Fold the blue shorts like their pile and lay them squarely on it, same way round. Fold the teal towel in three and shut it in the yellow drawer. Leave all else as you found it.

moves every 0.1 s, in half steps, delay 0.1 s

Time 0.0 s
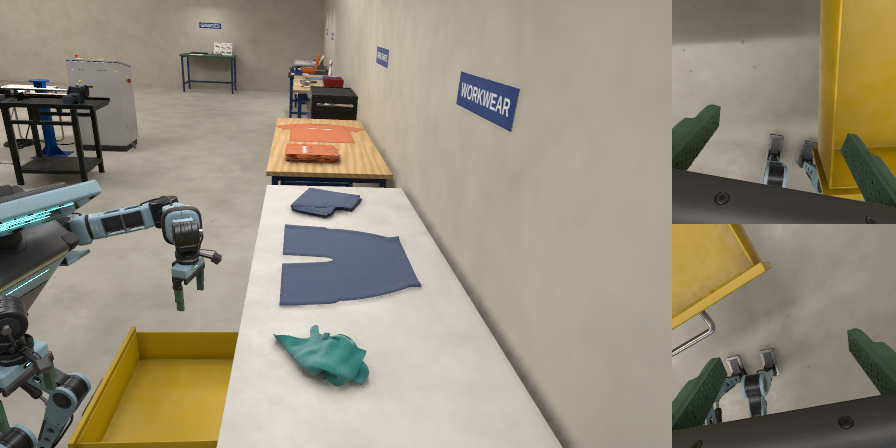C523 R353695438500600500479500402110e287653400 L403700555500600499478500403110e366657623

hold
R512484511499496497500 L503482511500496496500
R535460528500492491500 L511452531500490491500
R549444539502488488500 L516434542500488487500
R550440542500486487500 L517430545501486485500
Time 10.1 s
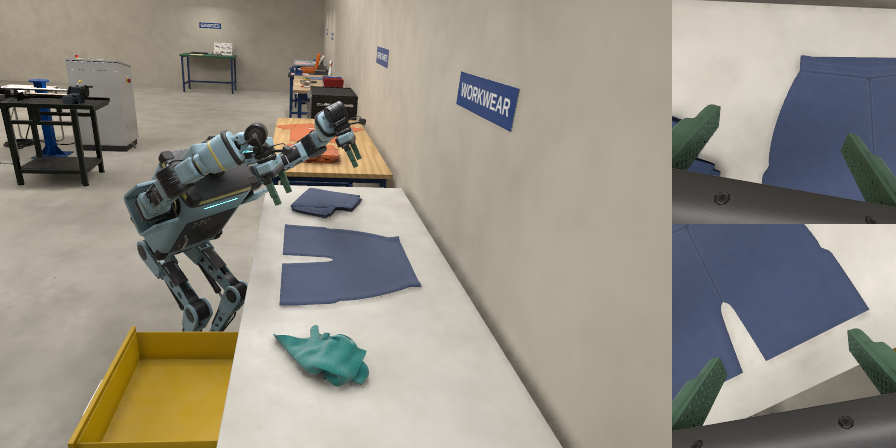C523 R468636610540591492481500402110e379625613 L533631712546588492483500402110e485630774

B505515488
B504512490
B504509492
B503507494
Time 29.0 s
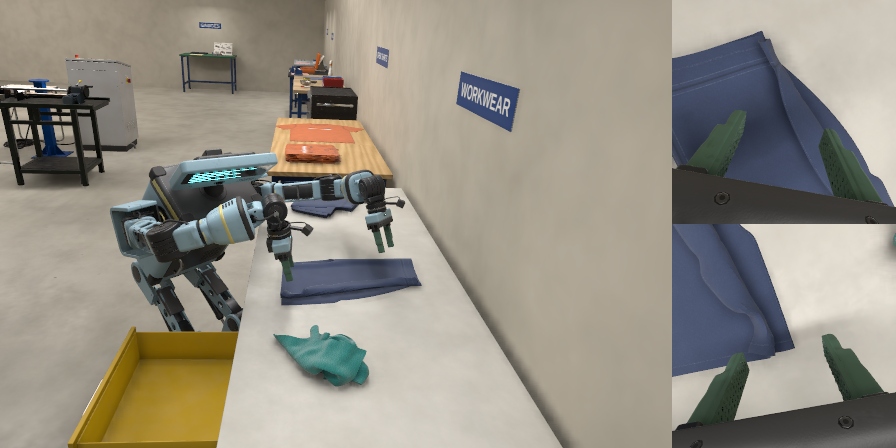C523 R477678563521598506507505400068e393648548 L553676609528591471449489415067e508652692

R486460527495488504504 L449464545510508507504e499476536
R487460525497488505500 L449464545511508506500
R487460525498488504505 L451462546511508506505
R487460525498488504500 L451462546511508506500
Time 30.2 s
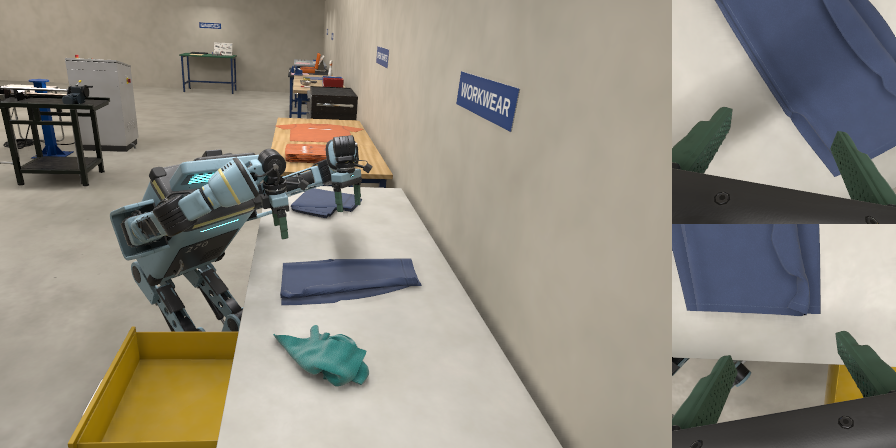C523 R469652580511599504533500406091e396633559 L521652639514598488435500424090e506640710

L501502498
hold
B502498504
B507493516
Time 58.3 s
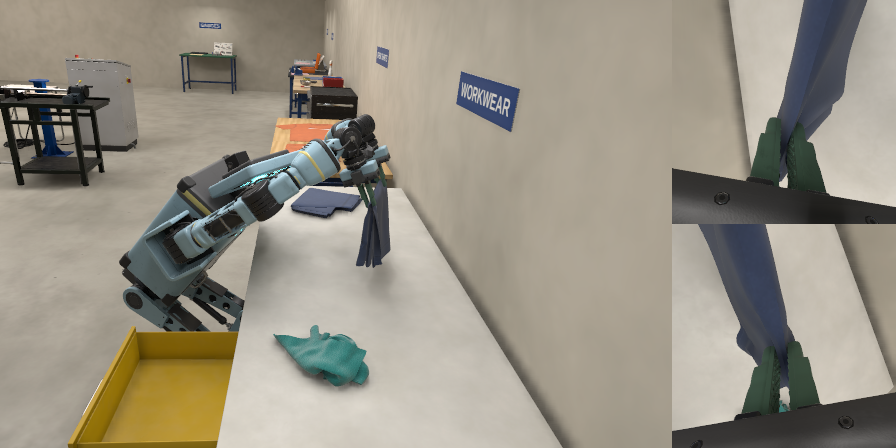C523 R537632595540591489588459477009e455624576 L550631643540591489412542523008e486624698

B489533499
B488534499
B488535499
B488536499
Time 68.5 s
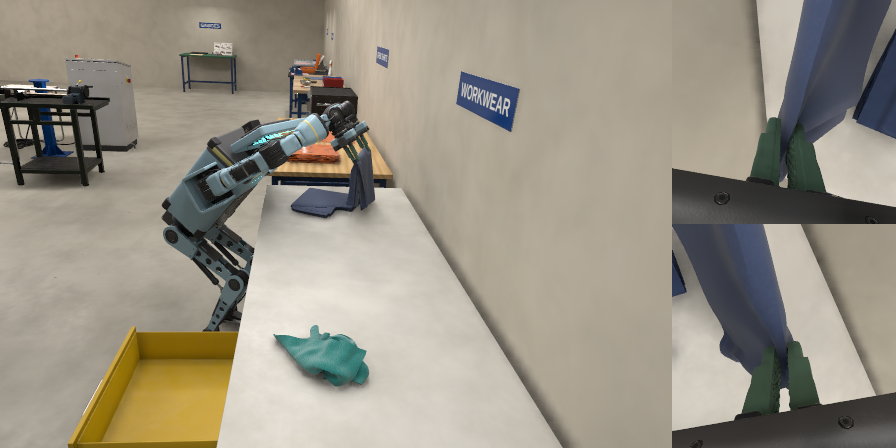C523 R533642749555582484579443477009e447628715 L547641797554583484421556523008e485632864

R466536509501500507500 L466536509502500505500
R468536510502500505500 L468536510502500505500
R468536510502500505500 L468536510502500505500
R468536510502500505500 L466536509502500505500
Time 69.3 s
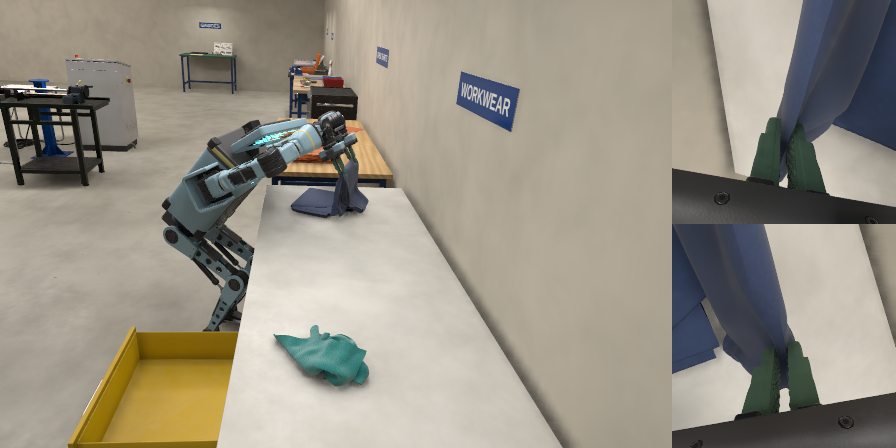C523 R518658753547587486584451475009e446633704 L533656801547587487416549525008e485638876

R466528509503500511500 L465530511502500510500
R466528509503500511500 L468528510503500511500
R466528509502500510500 L466528509504502509500
R466528509503500508500 L464528508503500508500
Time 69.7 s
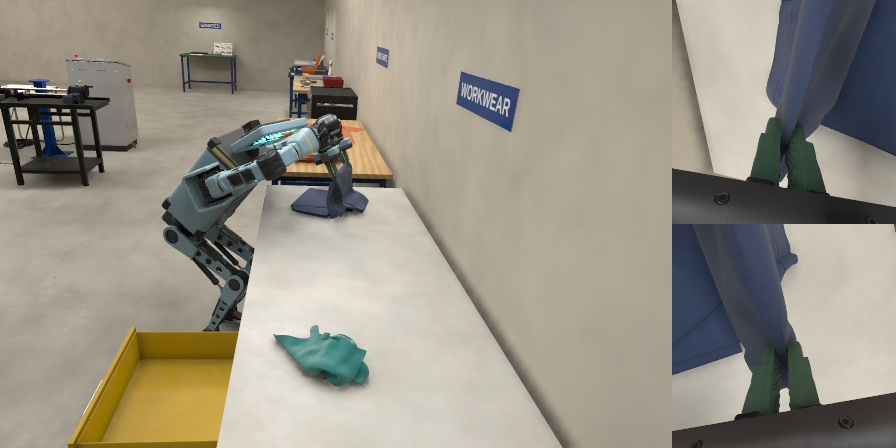C523 R510664755540591488587459474009e446635700 L524664803540591489413542526008e485641880

R465528511503500508500 L465528511502500510500
R465528511502500510500 L465528511502500510500
R466528509502500510500e499506493 L465528511503500508500
R468528510504500509500e498506490 L466528509504500509500
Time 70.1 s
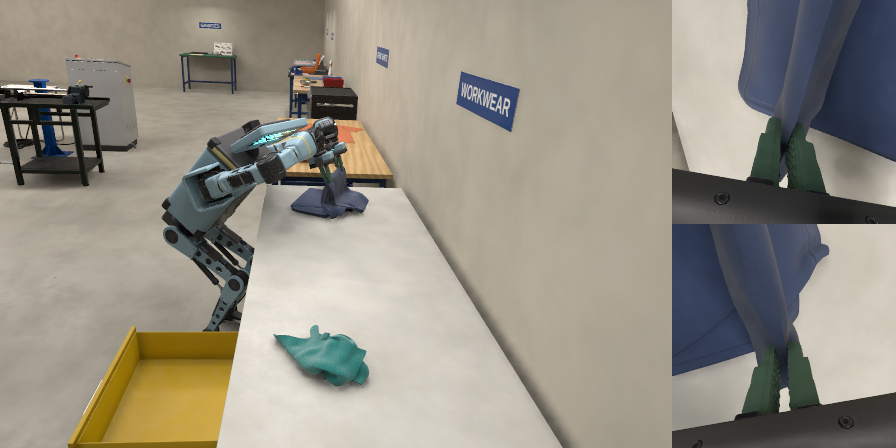C523 R503670757535593489589464474009e446637698 L517669805535593490411536526008e485643882

R468526510504500509500 L469526508503500511500
R478516507 L481516506
hold
hold
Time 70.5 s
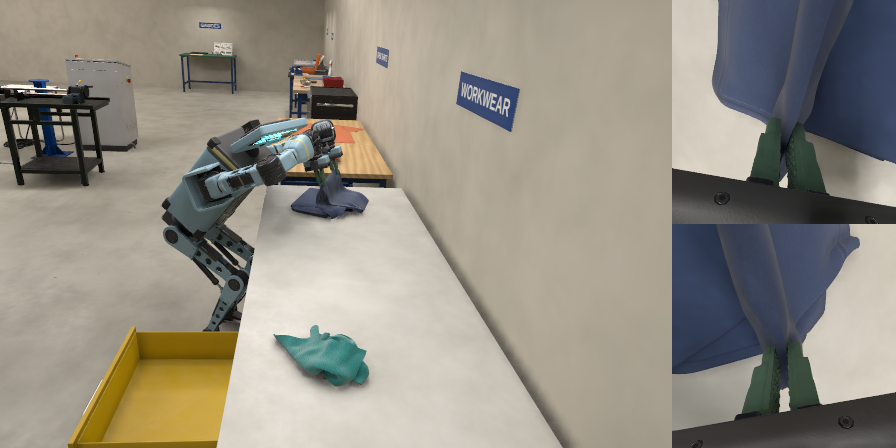C523 R498674759530595491591469473009e446639697 L512674807530595491409531527008e485645885

L500498500
hold
R499502502 L497500501
R488510505499500502500 L486510504
R477520508 L475520509501500503500
R472526510 L471524512e492504519
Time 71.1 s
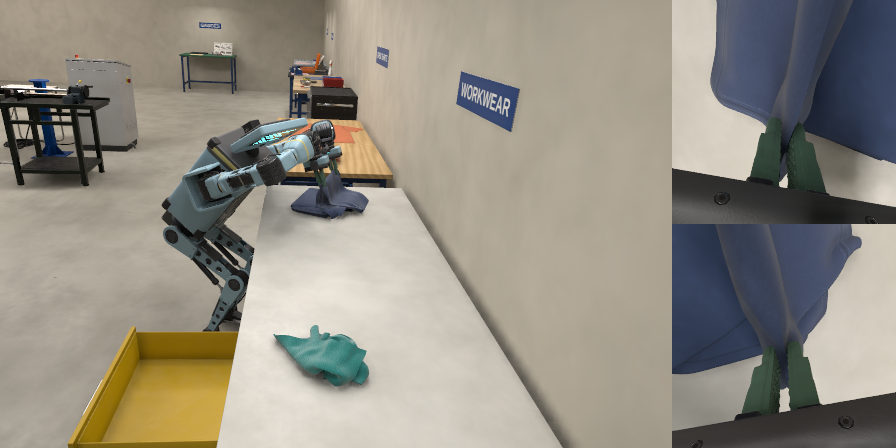C523 R497675760529595491591469473009e446639697 L511674807530595491409531527008e484646885

R469526511501500503500 L469524511501500503500
R469524511 L469524511
R471524512501500503500 L469524511501500503500
R471526512501500503500 L471524512501500503500
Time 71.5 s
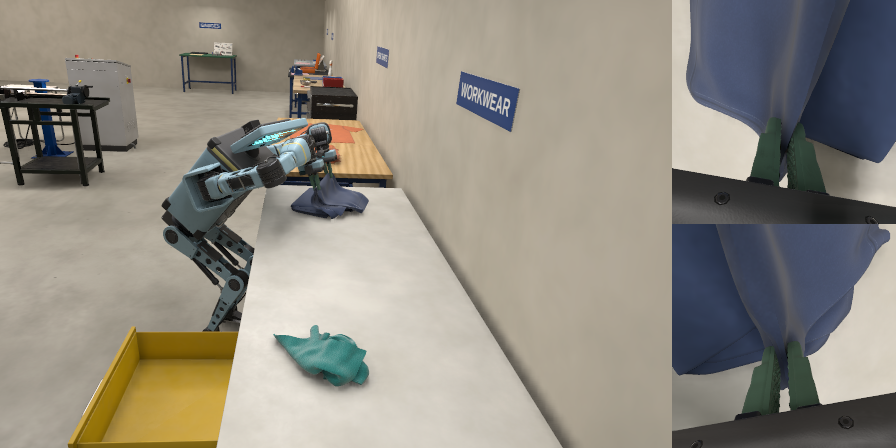C523 R490681762528595491592470473009e447641695 L504680810529595492408530527008e483647889

R471526512501500503500 L471526512501502503500
R469524511501500503500e501504498 L469526511501502503500
R469524511 L469522511501500503500
R472520510 L470518509
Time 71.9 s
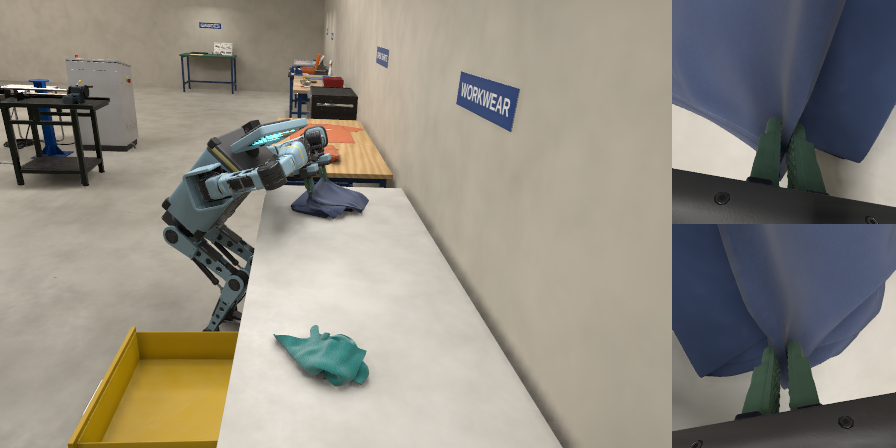C523 R483687765527596492592472473009e447643695 L497686813527596492408528528008e482650893

R472518510 L470516509
R470514509 L470514509
R470514509 L469514511
R470514509 L470514509
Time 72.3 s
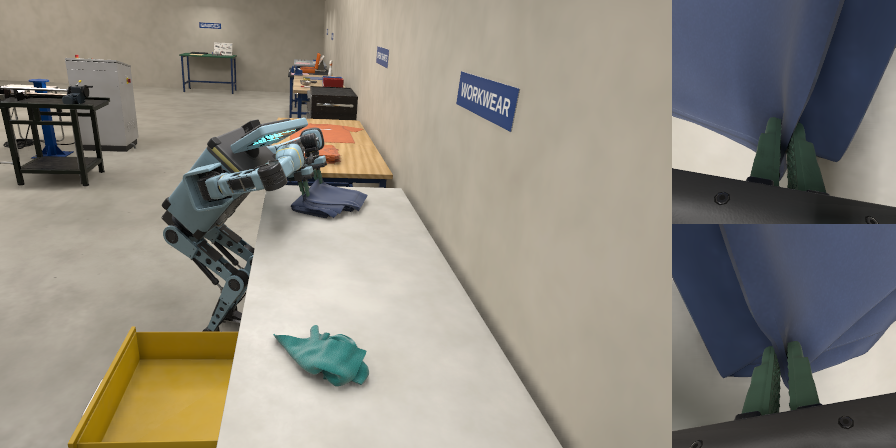C523 R477690766527596492592472473009e448644695 L491689814527596492408528527008e481651895

R473514508e501496507 L473512508501500503500
R484508505 L483508507
Le495494504
hold
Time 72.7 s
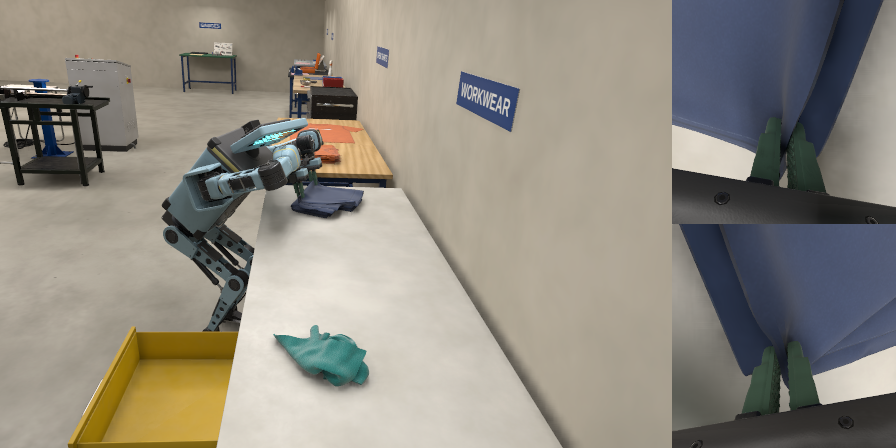C523 R472693768527596492592472473009e448644696 L486692816526596492408527527008e480652896

R500500500
hold
R499500502 L498500499
R492504503 L493502501
R486506504501500503500 L487506502
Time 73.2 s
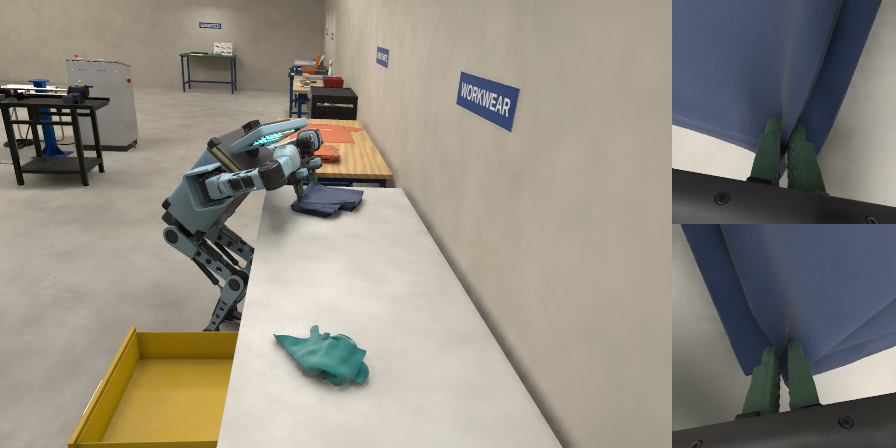C523 R472693768526596492592472473009e448644696 L486692816526596493408527527008e480651896

R485508503 L485508503501500503500
R485508503501502503510 L486510501499500502505
R490504502499502502504 L490506502499500502500
R497500501500500500500
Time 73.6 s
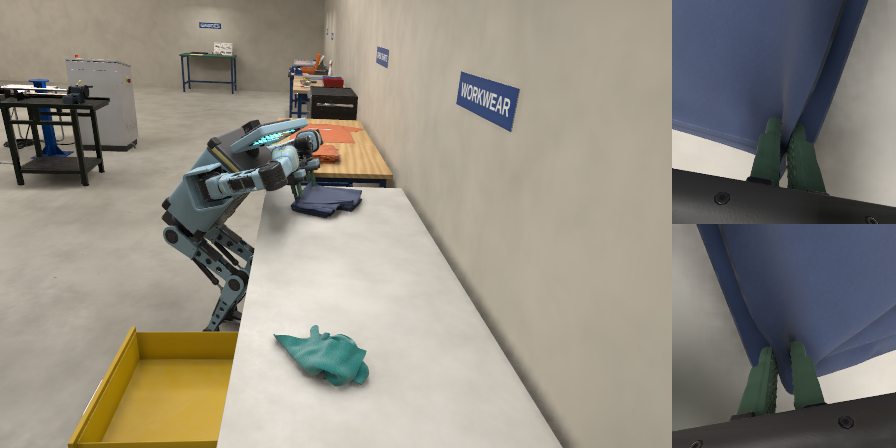C523 R469695769525597492593474472019e448644696 L483693817525596492408527527008e480651897

hold
hold
hold
R500500500500500500513 L500500500500500500514
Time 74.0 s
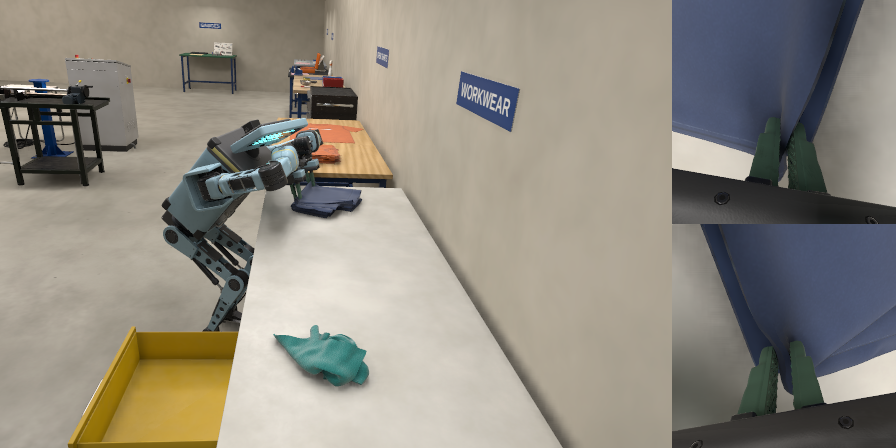C523 R469695769525597492593474472013e448644696 L483694817525597492407526527013e480652897

hold
hold
hold
R500500500500500500514 L500500500500500500513
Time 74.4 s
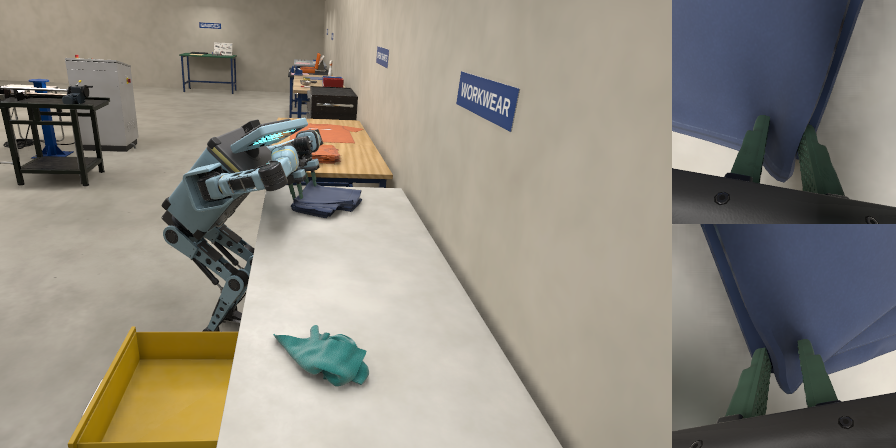C523 R469695769525597493593474472026e448644696 L483694817525597492407526527027e480652897

hold
hold
hold
R499498502501500503500 L497498501501500503500
R492490503503500511500 L490488502503500511500
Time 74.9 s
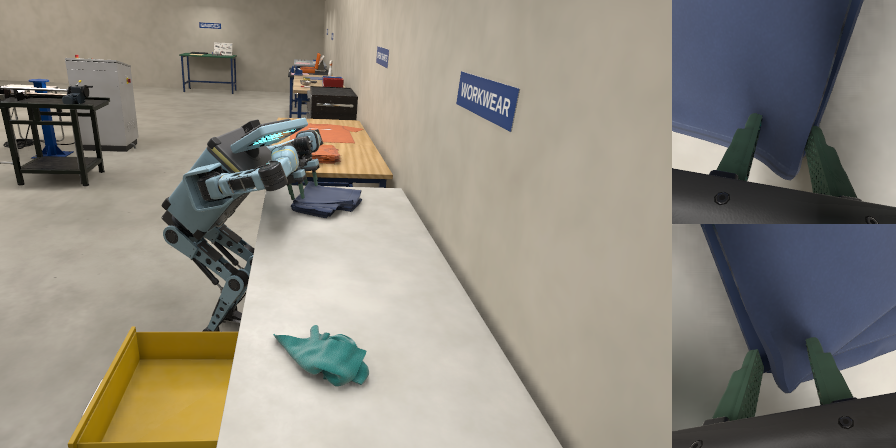C523 R469695769525597493593474472040e448644696 L483694817525597492407526527040e480652897

R484480505504500518505 L485478503505500516505
R481474506507500522500 L482474504505500521500
R481472506507500522507 L483474507507500522505
R489472503506500519500 L489472503507500522500
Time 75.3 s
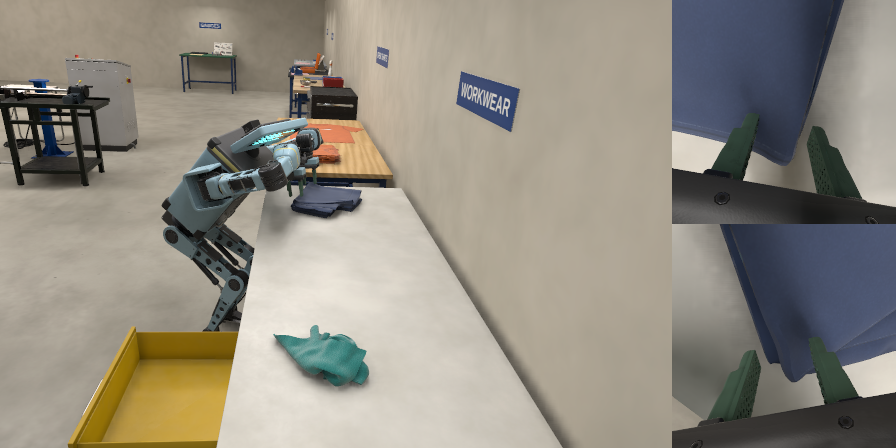C523 R465690770511599496595488472050e448645696 L479689818512599496405513528049e480650895

R497470501506500519505 L497470501506500519505
R501468498506500519500 L503468499505500516500
R503470495505500516508 L504468500505498516509
R509474471503504508500 L511472510503488508500
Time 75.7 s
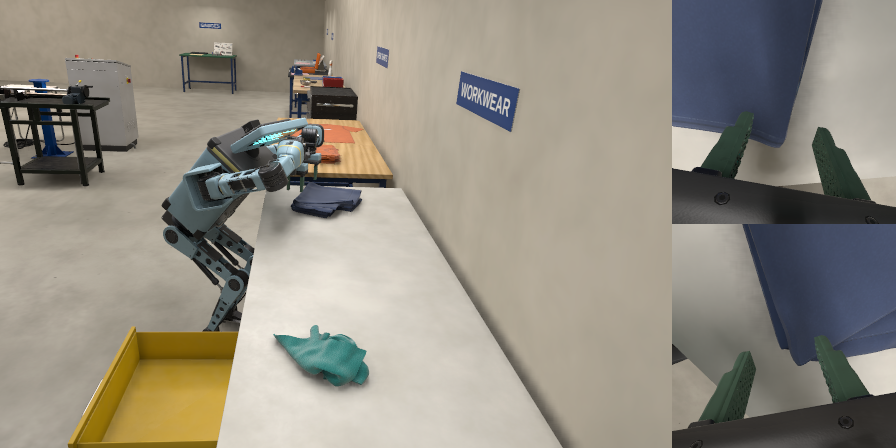C523 R465683770498600501596503471062e448645696 L479682818498600500404498528061e482648892

R516480443500508500509e475494457 L518478518500476500508e485486515
R517482430499510497500e468494449 L522480523499470497500
R518484428497510496508e469498452 L521480525499470497508
R519484429497510496500e468500454 L521480525502470496500
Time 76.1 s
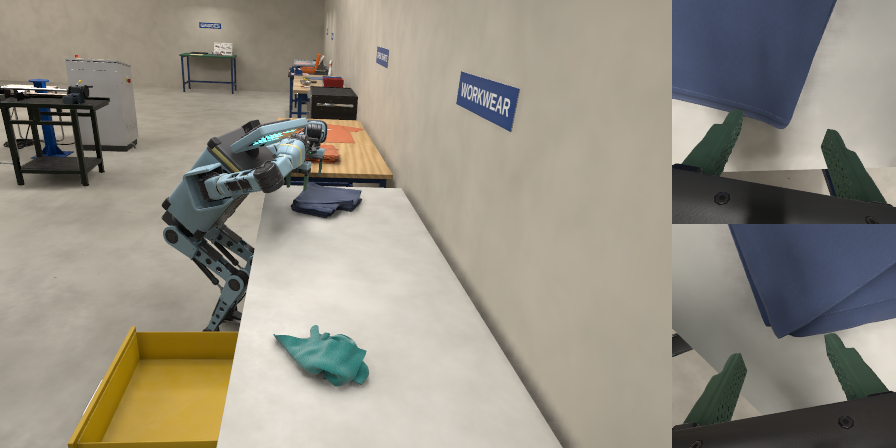C523 R467679760496600501594504467072e444644689 L482678821497600500401497514072e479646895

R519482429497510496508 L522480523502470496508
R518482431499510497500 L522480523500470496500
R517480432499510497506 L521478525497470496506
R512470443501506498500 L518474525497474496500
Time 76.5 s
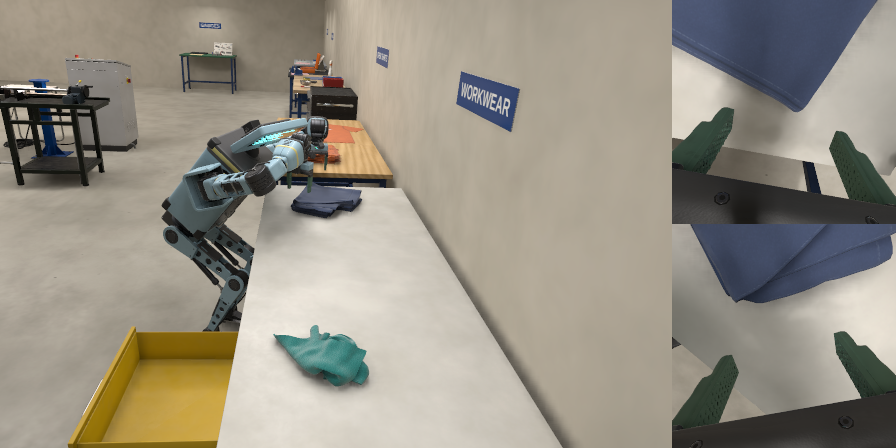C523 R472675745499600500591501460088e437644679 L487673826499600500400499491088e476645898

R506456454502500496505 L515468524495480497505
R505448460504498497500 L510466523490482497500
R504448462504498497506 L509466525490480497506
R505448460504498497500 L512466524493480496500
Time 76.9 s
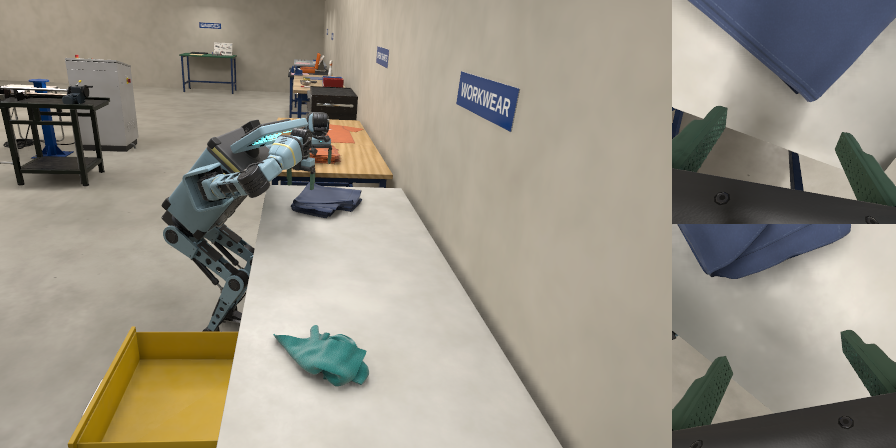C523 R474667733501600502591500458099e432643675 L490667832502600495403500474099e473644903

R505448460504498497505e481482492 L512466524493482496505
R505448460504498497500e478472495 L512464524490482497500
R503452463503498499500e473468495 L510468523492482498500
R503472477503498499500e483478498 L506480514496488498500
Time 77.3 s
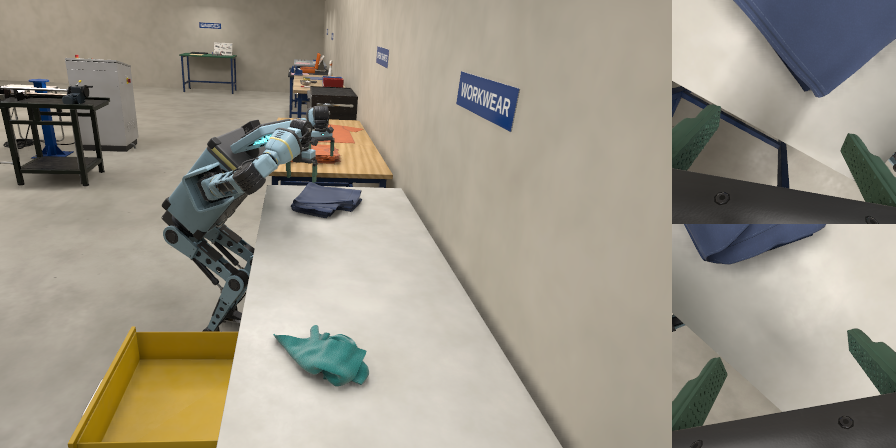C523 R475655725503600505591500459110e428639673 L493659837505599489408500460110e469644907

R502492492 L503494504498496499500
hold
hold
hold
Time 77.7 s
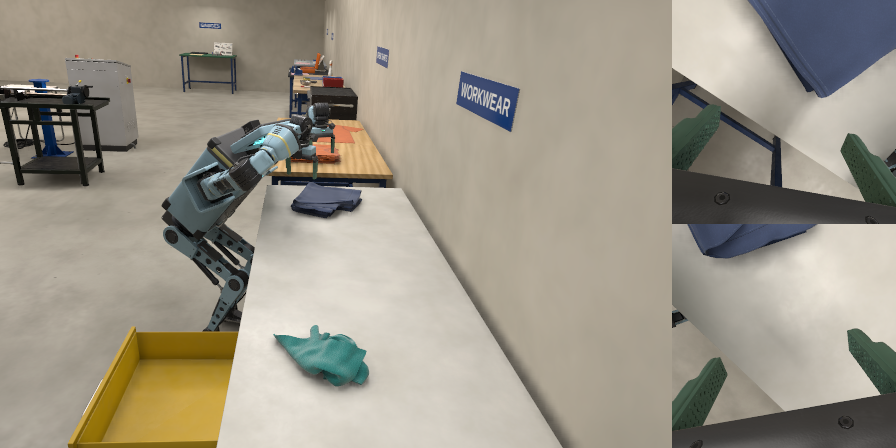C523 R476652722503600507592500460110e425636672 L494657839506599487411500455110e468644908

B501497496
B502492488
B504487479
B505481470
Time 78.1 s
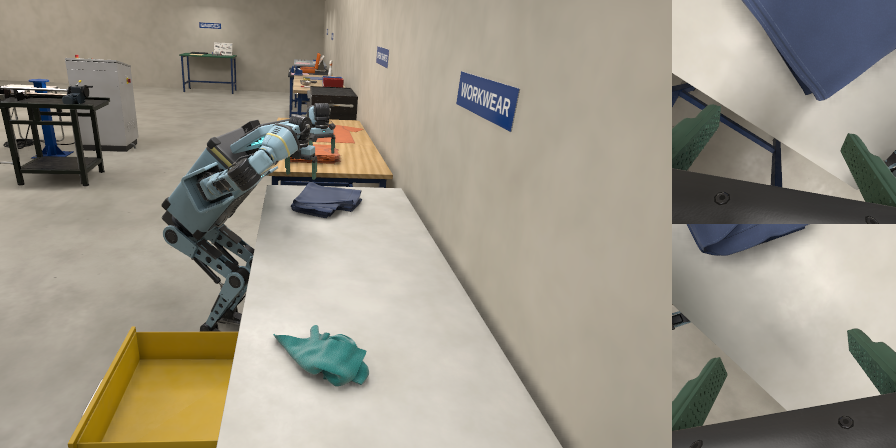C523 R474652719503600506591500459110e424636670 L494657836506599487410500457110e470644905

B506476463
B507473457
B508469452
R500500500 B508467448
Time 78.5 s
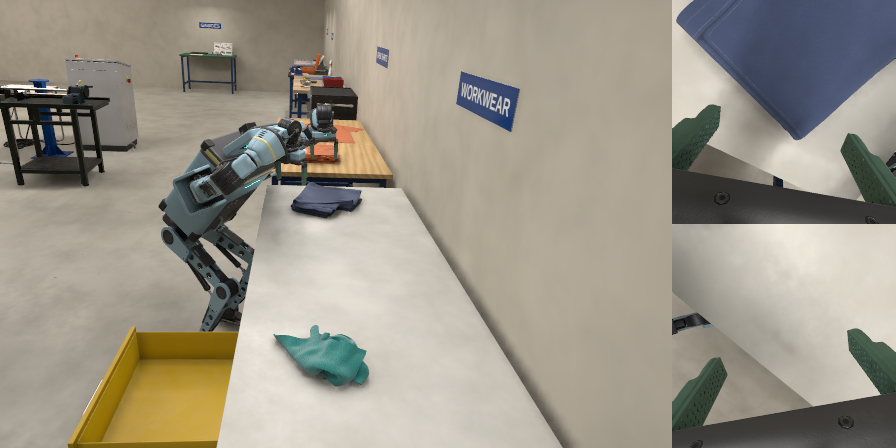C523 R465652698504600506586500449110e409636655 L497657812505599486406500467110e480644883

B509465445
B509464443
B509463443
B508464444
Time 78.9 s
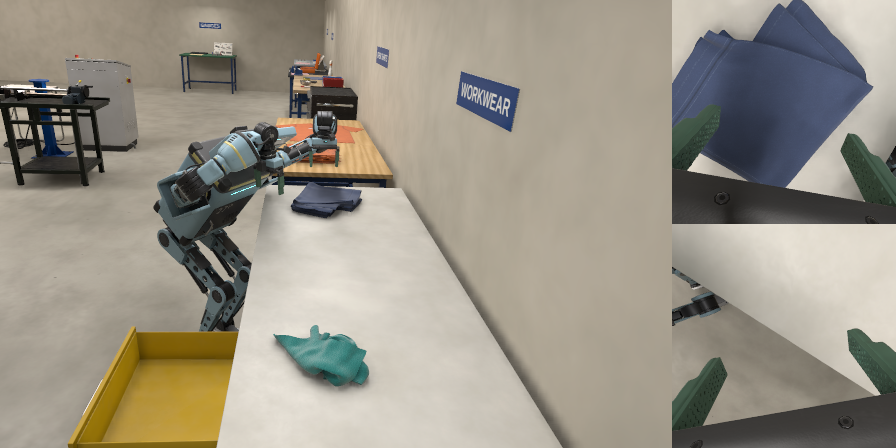C523 R446652668505600505576500436110e384636635 L497657775502599486402500483110e492644848

B508466447
B508469451
B507472456
B506476462
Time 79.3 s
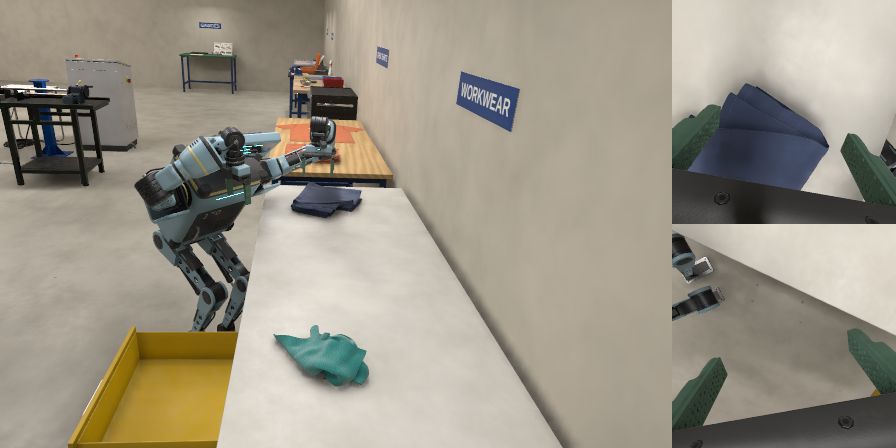C523 R422652642506600505565500424110e356636620 L490657739500599486400500499110e497644812

B505480468
B504485477
B503491485
hold
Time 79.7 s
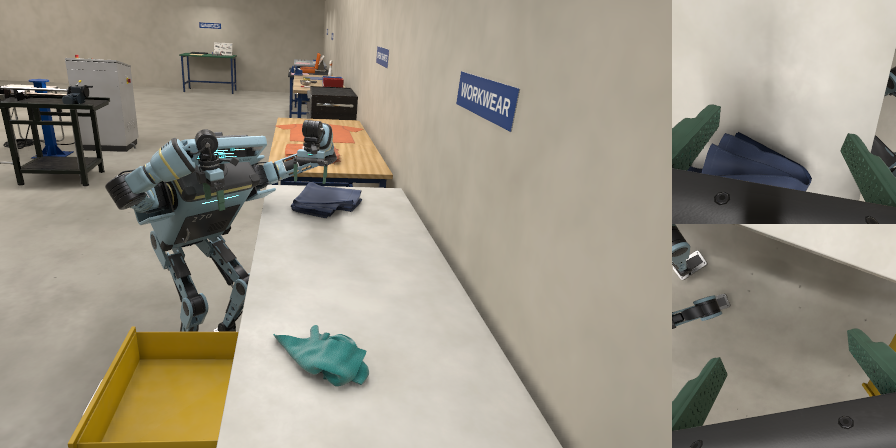C523 R406652628506600504557500418110e338636613 L483657719499599486400500509110e498644790

B502498499
L501500503 B507495500
B513491500
B518487500
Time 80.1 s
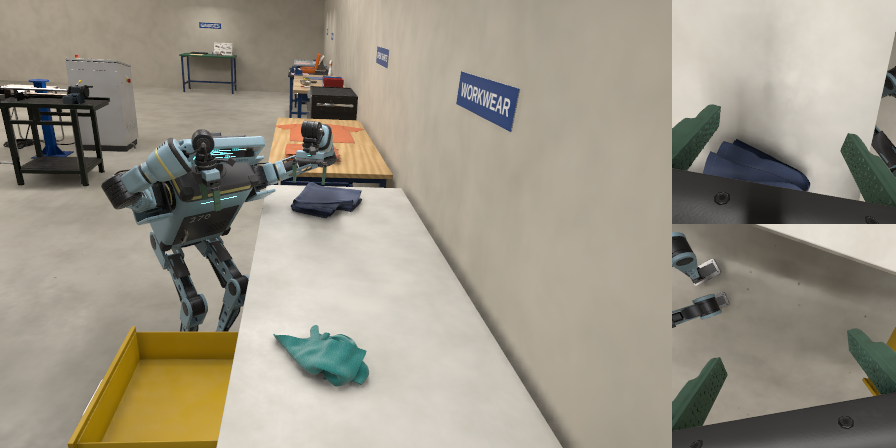C523 R405651626506600504556500417110e336636611 L482656716498599485400500510110e498644787

B523484500
B527480500
B532477500
B536474500
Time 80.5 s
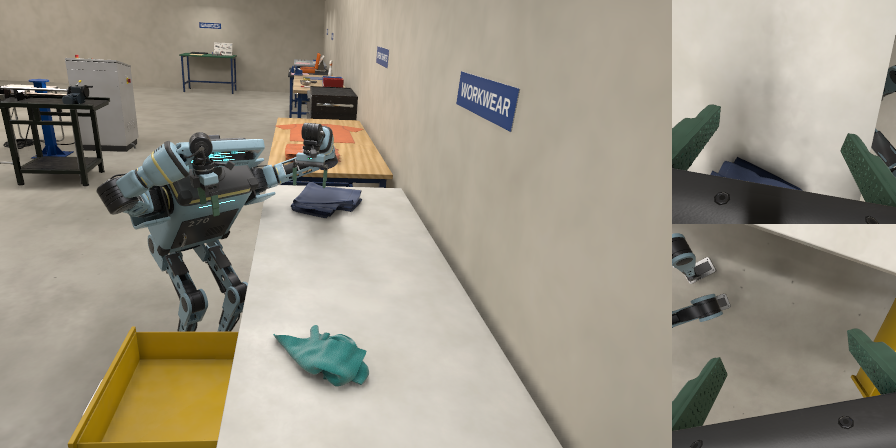C523 R406651614506600504556500417110e337636599 L484657704498599486400500510110e499644775

B540472500
B544470500
B547467500
B549465500
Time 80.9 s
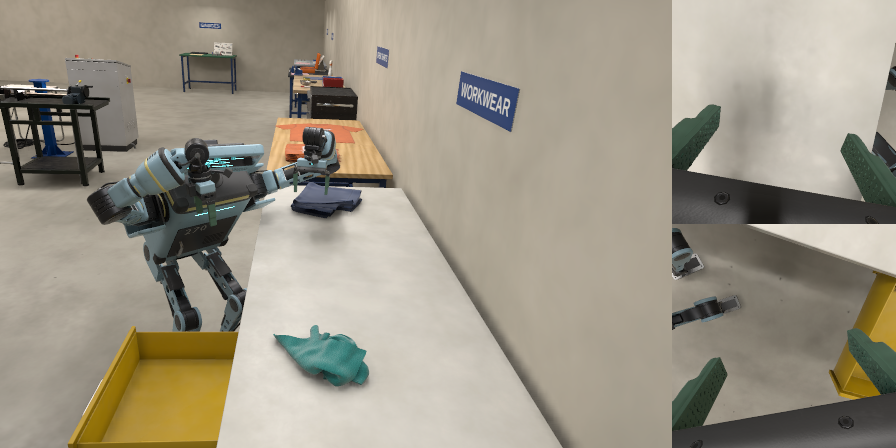C523 R408652593506600504556500417110e340636578 L486656683499599486400500510110e502644754

B551464501
B553463501
B555462500
B555462500
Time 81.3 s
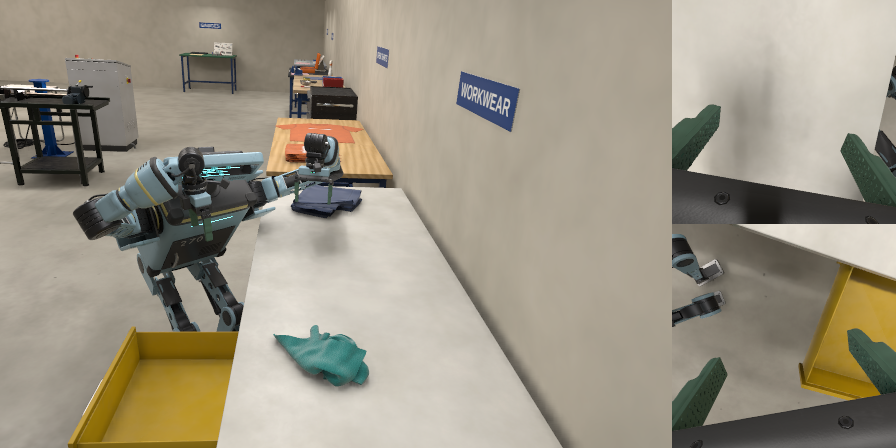C523 R412652566506600504556500417110e343636551 L489656656499599486400500510110e505644727

B554462500
B554462500
B553463500
B551464500
